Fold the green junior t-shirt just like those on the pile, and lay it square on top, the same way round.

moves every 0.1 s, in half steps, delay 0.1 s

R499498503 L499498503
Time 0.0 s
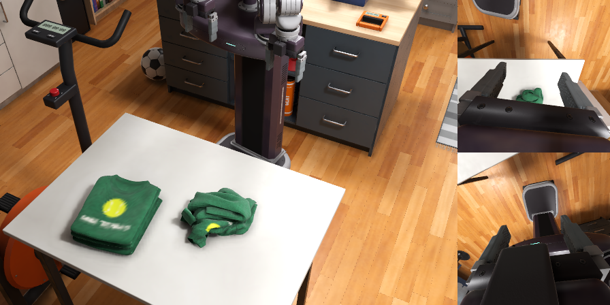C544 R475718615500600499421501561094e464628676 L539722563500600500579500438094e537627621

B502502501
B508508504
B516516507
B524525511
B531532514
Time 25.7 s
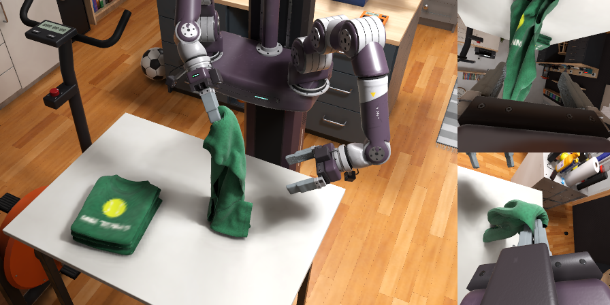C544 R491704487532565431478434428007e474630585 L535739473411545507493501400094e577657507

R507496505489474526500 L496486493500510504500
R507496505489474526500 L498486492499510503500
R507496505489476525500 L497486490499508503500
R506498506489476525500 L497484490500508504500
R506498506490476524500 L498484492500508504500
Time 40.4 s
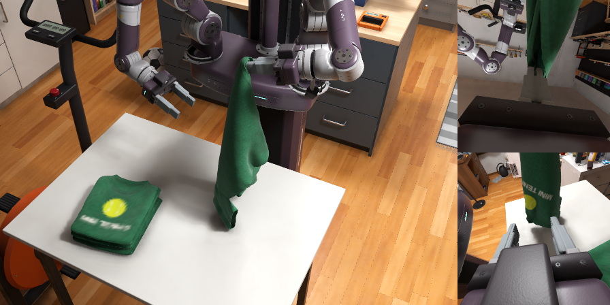C544 R466730531575538446442500419060e438644578 L507667493409524533466499406002e560631538

hold
hold
hold
hold
hold
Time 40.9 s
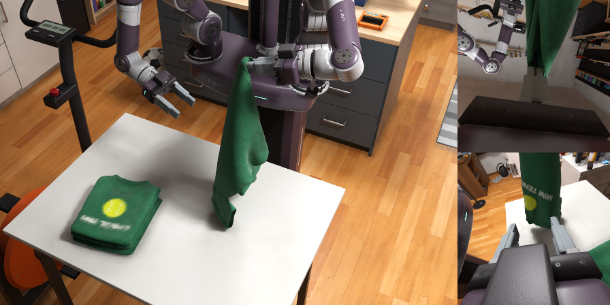C544 R466730531575538446442500419060e438644578 L507667493409524533466499406002e560631538

hold
hold
hold
hold
hold
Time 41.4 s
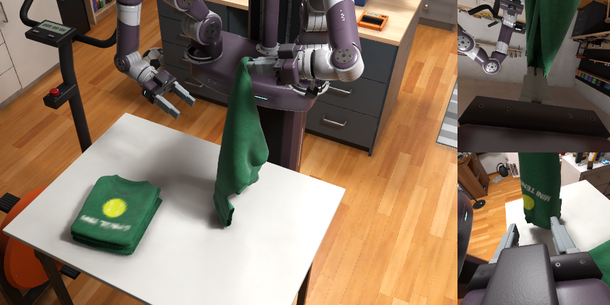C544 R466730531575538446442500419060e438644578 L507667493409524533466499406002e560631538

hold
hold
hold
hold
hold
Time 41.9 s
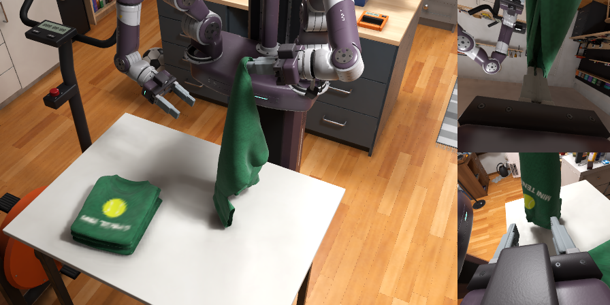C544 R466730531575538446442500419060e438644578 L507667493409524533466499406002e560631538

hold
hold
hold
hold
hold
